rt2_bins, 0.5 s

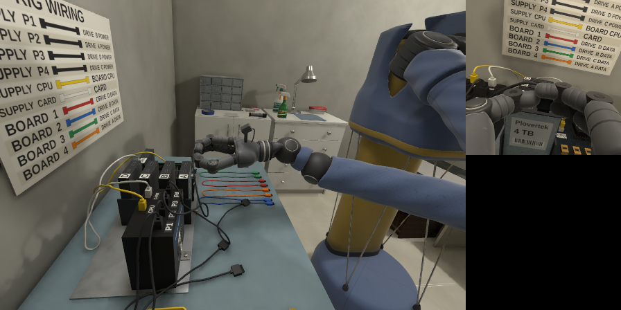R 263 -957 995, 3 -100 -7, -99 -4 13, 3, tips 0 -16 159, 15 -2 155, -15 21 162. Base. Camera 787 -902 1231, -91 9 -41, 7 100 7

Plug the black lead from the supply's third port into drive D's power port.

0 118 107 124 126 127 127 255 128 128 128 128 128 128 128 128 128 128 128 128
